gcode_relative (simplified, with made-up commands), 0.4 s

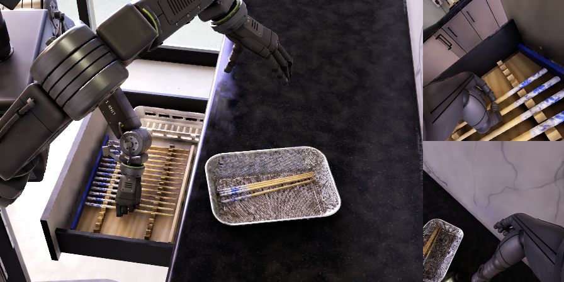R 508 -34 659, -1 0 -100, 98 -17 -1, 81, tips 13 -10 103, 18 89 104, 3 90 105, -11 90 102, -24 88 86. L 210 176 16, -10 8 -99, 16 99 6, 0, tips 15 -32 89, 16 -47 92, 5 -38 53, -8 -35 48, -18 -35 43. Base. Camera 371 -892 1362, 5 70 -71, 100 -6 1

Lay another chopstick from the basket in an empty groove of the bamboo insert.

T1 G91 G1 X0.4 Y0.1 Z-0.2
T2 G91 G1 X14.2 Y-0.5 Z45.2 A0.2 B-1.1 C1.5 S3.5
T2 M100 (thumb) 0.1 4.0 1.0
T2 M100 (index) -1.1 -3.7 0.1
T2 M100 (middle) 0.0 1.0 5.1
T2 M100 (ring) 0.1 0.1 2.1
T2 M100 (little) 0.8 2.0 2.1
